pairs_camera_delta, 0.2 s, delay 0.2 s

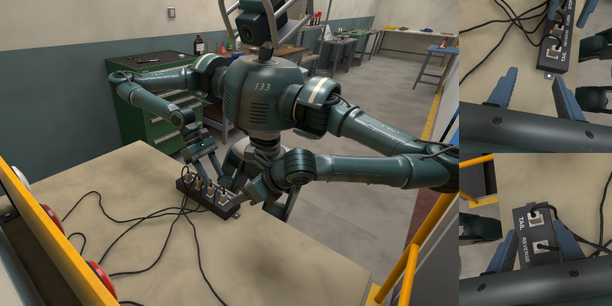R -51 76 794, 45 89 8, -63 38 -68, 50. L 34 113 671, -53 41 75, 64 -39 66, 50. Base. Camera 611, 4 -85 -53

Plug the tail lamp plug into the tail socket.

R: position x=-58 y=-62 z=-1 rotation rx=+0.1 ry=-0.1 rz=-0.1 | L: position x=+0 y=-1 z=+0 rotation rx=-0.1 ry=+0.1 rz=-0.1 | base forward=+0 left=+0 turn_left=+0.0
